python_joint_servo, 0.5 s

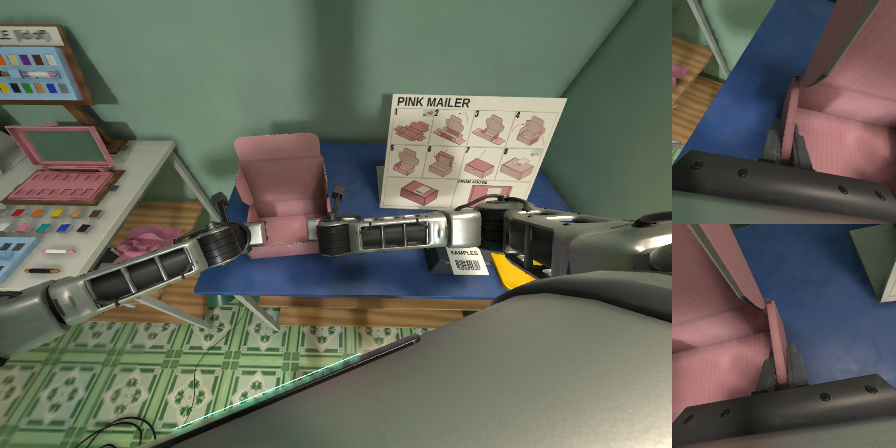R joints 39 31 -80 106 0 -84 92, 454 -126 811, 68 -17 -72, -24 -97 -1, 10. L joints 53 32 -92 98 11 -56 77, 504 78 811, 68 -16 -72, -23 -97 0, 9. Torso joints 451. Base. Head -19 55. Camera 104 -23 1314, 55 -19 -82, -33 -94 0
right.servo_j([0.678, 0.546, -1.395, 1.851, -0.008, -1.466, 1.604])
right.gripper.move(0.010)
left.servo_j([0.933, 0.564, -1.600, 1.707, 0.193, -0.986, 1.344])
left.gripper.move(0.009)
torso.move(0.451)
base.move(0.000, 0.000, 0.000)
head.move(-0.333, 0.960)

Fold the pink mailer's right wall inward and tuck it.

right.servo_j([0.659, 0.536, -1.415, 1.803, -0.050, -1.434, 1.627])
right.gripper.move(0.008)
left.servo_j([0.910, 0.562, -1.604, 1.692, 0.144, -0.962, 1.367])
left.gripper.move(0.008)
torso.move(0.449)
head.move(-0.332, 0.959)
